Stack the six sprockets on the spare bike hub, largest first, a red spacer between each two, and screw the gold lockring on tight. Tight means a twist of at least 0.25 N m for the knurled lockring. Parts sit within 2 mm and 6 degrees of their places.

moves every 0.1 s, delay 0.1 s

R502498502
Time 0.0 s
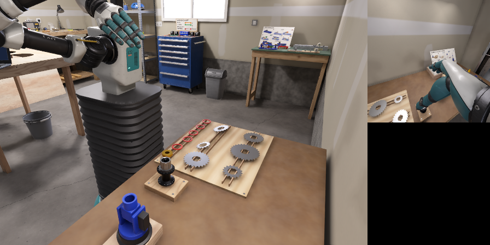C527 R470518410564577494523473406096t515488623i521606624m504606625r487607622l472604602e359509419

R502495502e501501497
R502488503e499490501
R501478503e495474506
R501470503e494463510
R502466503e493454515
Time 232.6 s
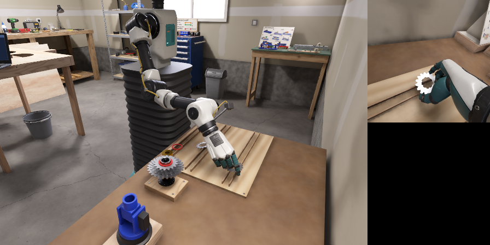C527 R544619404540591508524498403041t515508625i515585626m506545565r490542557l478541552e469578488

hold
hold
R492490499500501501500
R483481497500502501500
R472472495500506502500
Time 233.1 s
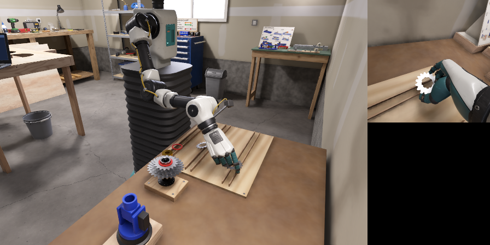C527 R542616404540591508523499403041t515508625i515585626m506545565r490542557l478541552e468578488

R465470494501509503500
R459467492501513504500
R456468491502515504500
R455470491502517504500
R456474492502518505500
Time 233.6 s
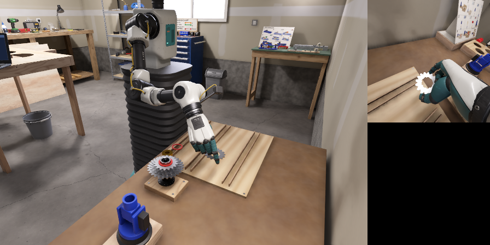C527 R524603399536593502505501400041t515508625i515585626m506545565r490542557l478541552e455577483

R457479492501519505500
R460483492501519505500
R461487492501520504500
R463490493501520504500
R464495494500519503500
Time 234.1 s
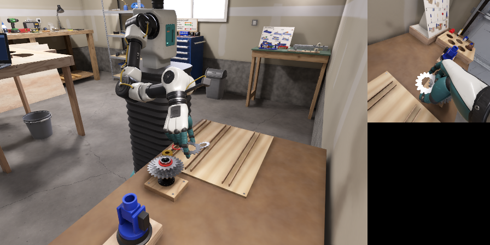C527 R504595395529595494473502404041t515508625i515585626m506545565r490542557l478541552e444573478

R467499494500518503500
R470504495500517502500
R475508496500514502500
R481512497499510502500
R486512498499507501500
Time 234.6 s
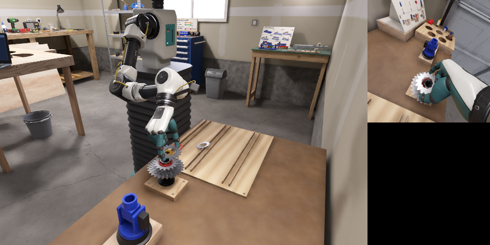C527 R490597391523596487448501415041t515508625i515585626m506545565r490542557l478541552e438571477

R493509500500504500500
hold
hold
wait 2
R500501502498500501500
R500504502497500502500
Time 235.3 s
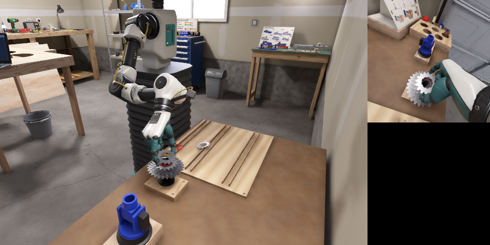C527 R487600391522597486444500417041t515508625i515585626m506545565r490542557l478541552e437572478

R500505502498500502500
R501504501500500502500
R500502501
R500502501
R499500501
